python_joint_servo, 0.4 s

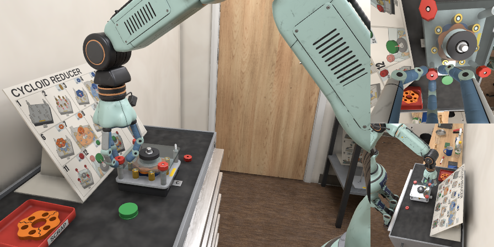R joints 12 27 88 1 60 -161, 521 -116 1051, -1 0 -100, -84 53 0, 26, tips 0 -19 146, 19 11 146, -19 11 146. Torso joints 304. Base. Camera 222 431 1380, 22 -90 -37, -97 -24 0
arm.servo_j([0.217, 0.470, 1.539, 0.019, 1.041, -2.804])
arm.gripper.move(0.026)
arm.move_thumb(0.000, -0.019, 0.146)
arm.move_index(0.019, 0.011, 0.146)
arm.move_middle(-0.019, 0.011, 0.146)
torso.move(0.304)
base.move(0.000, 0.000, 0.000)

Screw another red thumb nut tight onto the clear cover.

arm.servo_j([0.217, 0.470, 1.540, 0.019, 1.041, -2.785])
arm.gripper.move(0.004)
arm.move_thumb(0.000, 0.005, 0.132)
arm.move_index(-0.011, -0.007, 0.126)
arm.move_middle(0.012, -0.007, 0.126)
